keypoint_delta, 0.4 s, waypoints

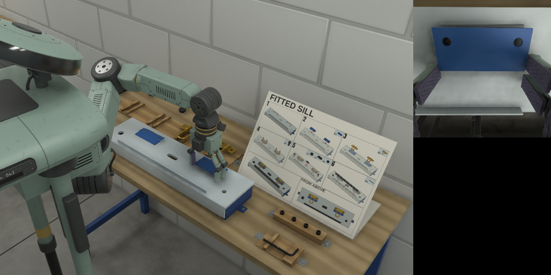R 2 898 1074, 0 100 0, 76 -1 -65, 99. Base. Camera 976, 0 59 81, 100 -1 0

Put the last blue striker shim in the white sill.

R499510499502500494494500502 B500500500
